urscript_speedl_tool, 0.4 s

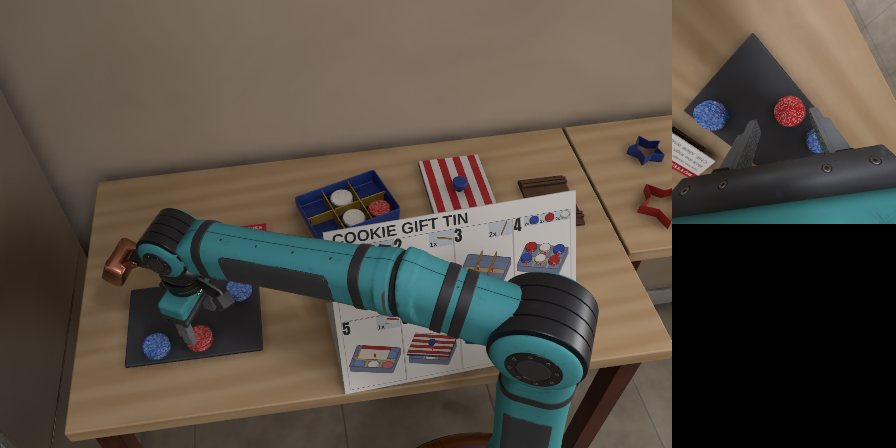R -277 1019 646, 0 100 0, -35 0 -94, 64. Base. Camera 1088, -3 76 65, 100 3 0

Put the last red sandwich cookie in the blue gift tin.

speedl(in_tool([0.000, 0.003, 0.001, 0.01, 0.01, 0.00]), a=5)
rq_move(106)
set_base([0.000, 0.000, 0.000])
